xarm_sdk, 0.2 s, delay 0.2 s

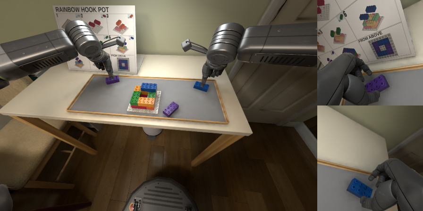R 602 -145 874, 0 0 -100, 93 -37 0, 25, tips 15 19 124, 15 75 125, 6 43 74, -10 40 66, -21 39 59. L 621 296 873, 0 0 -100, -90 -43 0, 24, tips 15 -20 124, 15 -74 126, 7 -44 74, -10 -41 66, -22 -39 59. Base. Head 6 39. Camera 198 10 1199, 60 8 -80, 11 -99 -3
right.set_servo_cartesian([602.1, -145.4, 874.2, -180.0, 0.0, 68.2])
right.set_gripper_position(220)
right.move_thumb(14.9, 19.1, 124.4)
right.move_index(14.8, 74.5, 125.4)
right.move_middle(6.1, 43.3, 73.8)
right.move_ring(-9.7, 39.8, 66.2)
right.move_little(-21.2, 39.0, 59.5)
left.set_servo_cartesian([620.6, 296.5, 873.2, -180.0, -0.1, -64.7])
left.set_gripper_position(212)
left.move_thumb(14.8, -19.8, 124.1)
left.move_index(15.3, -74.0, 125.5)
left.move_middle(6.6, -43.6, 73.9)
left.move_ring(-10.2, -40.6, 66.4)
left.move_little(-21.6, -39.1, 59.3)
base.move(0.0, 0.0, 0.0)
head.move(6.2, 38.9)

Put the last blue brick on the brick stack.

right.set_servo_cartesian([602.1, -143.7, 858.3, -180.0, 0.0, 68.2])
right.move_thumb(14.8, 19.1, 124.3)
right.move_index(14.7, 74.3, 125.4)
right.move_middle(6.6, 43.3, 74.4)
right.move_ring(-9.8, 39.8, 66.1)
right.move_little(-21.0, 38.9, 59.5)
left.set_servo_cartesian([620.5, 296.4, 873.0, -180.0, -0.1, -64.7])
left.set_gripper_position(216)
left.move_thumb(14.9, -20.4, 124.2)
left.move_index(15.2, -74.5, 125.6)
left.move_middle(6.5, -43.6, 74.0)
left.move_ring(-10.2, -40.6, 66.5)
left.move_little(-21.5, -39.3, 58.7)
base.move(0.2, 0.0, 0.0)
head.move(6.3, 38.8)
